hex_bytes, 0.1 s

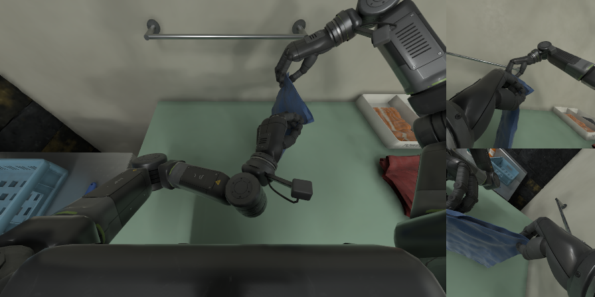R 193 273 421, -14 99 1, -99 -14 4, 0, tips 15 46 121, 20 58 125, 4 55 125, -13 51 122, -28 53 109. L 189 284 252, 82 31 48, 23 59 -78, 0, tips 16 -47 122, 21 -59 126, 4 -53 124, -13 -51 121, -27 -53 110. Base. Head 0 54. Camera 573, 0 84 55, 100 0 0

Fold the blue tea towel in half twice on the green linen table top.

80385185582A7FF7FFFFF80080080080080080080080080080080080080080080079A8157CD800800800FFF800800800800800800800800800800800800800800800800800800800800
